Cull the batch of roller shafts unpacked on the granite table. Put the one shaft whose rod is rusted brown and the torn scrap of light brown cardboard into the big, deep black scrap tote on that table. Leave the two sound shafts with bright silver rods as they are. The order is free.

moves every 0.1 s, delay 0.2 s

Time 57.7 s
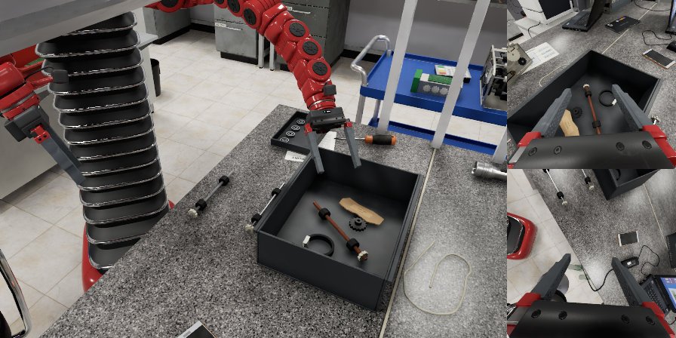C536 R420616403543590496545474415080e364573443 L552637436521557421403500475080e506570519

hold
hold
hold
hold
hold
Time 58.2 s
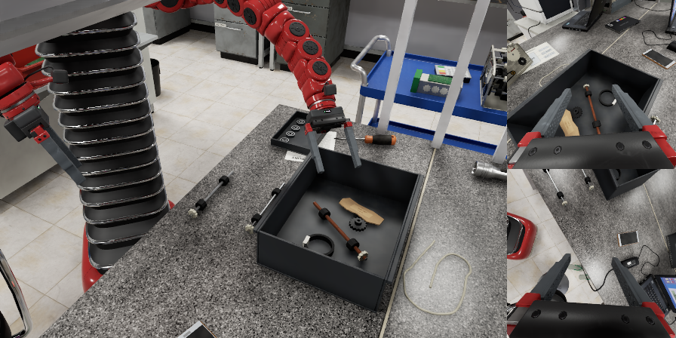C536 R420616403543590496545474415080e364573443 L552637436521558421403500475080e506570519

hold
hold
hold
hold
hold
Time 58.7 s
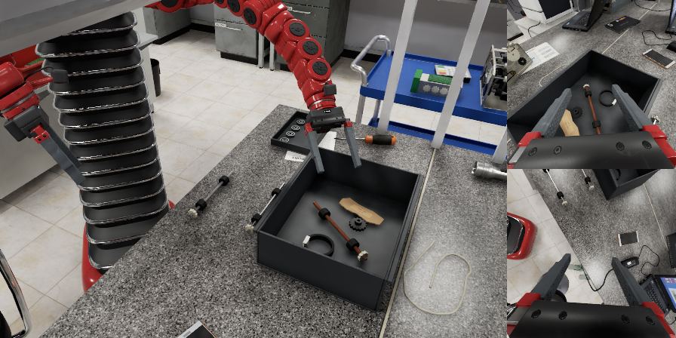C536 R420616403543590496545474415080e364573443 L552637436521558421403500475080e506570519

done
